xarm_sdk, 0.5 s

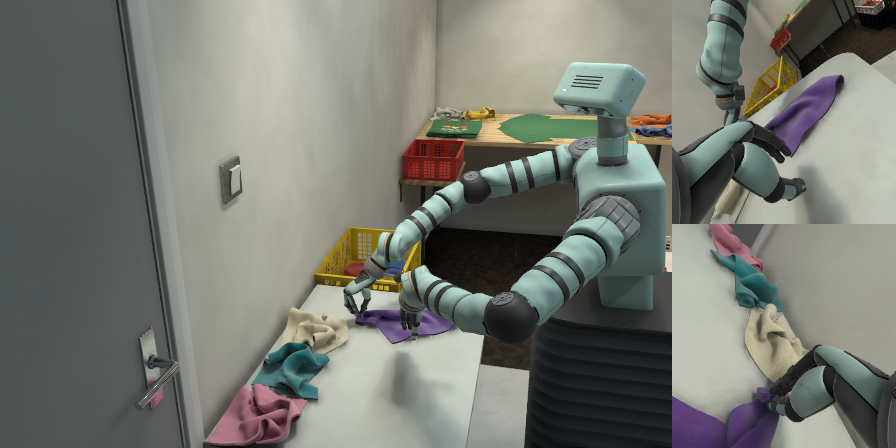R 636 52 149, 3 2 -100, 87 49 4, 0, tips 10 25 104, 17 36 103, 6 38 105. L 464 179 191, 1 -4 -100, -46 88 -4, 32, tips 13 -17 104, 18 -61 105, 3 -62 105. Base. Camera 214 1523 997, 28 -89 -36, -96 -29 -3
right.set_servo_cartesian([636.2, 52.1, 149.3, 178.0, 0.0, 119.6])
right.set_gripper_position(0)
right.move_thumb(10.2, 24.9, 104.2)
right.move_index(17.1, 36.4, 103.4)
right.move_middle(6.2, 38.5, 105.3)
left.set_servo_cartesian([464.1, 178.9, 190.8, -177.7, -0.3, -152.3])
left.set_gripper_position(336)
left.move_thumb(12.8, -17.2, 104.2)
left.move_index(17.6, -61.4, 105.2)
left.move_middle(3.3, -61.9, 105.1)
base.move(0.0, 0.0, 0.0)

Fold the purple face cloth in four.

right.set_servo_cartesian([636.0, 52.0, 149.4, 178.0, 0.0, 119.6])
right.set_gripper_position(3)
right.move_thumb(14.8, 45.9, 97.3)
right.move_index(16.0, 25.8, 98.2)
right.move_middle(3.9, 30.8, 101.0)
left.set_servo_cartesian([496.9, 139.1, 176.2, -177.8, 0.0, -170.5])
left.set_gripper_position(337)
left.move_thumb(12.2, -16.9, 105.0)
left.move_index(17.5, -61.2, 105.1)
left.move_middle(4.0, -61.4, 105.3)
base.move(0.0, 0.1, 0.0)
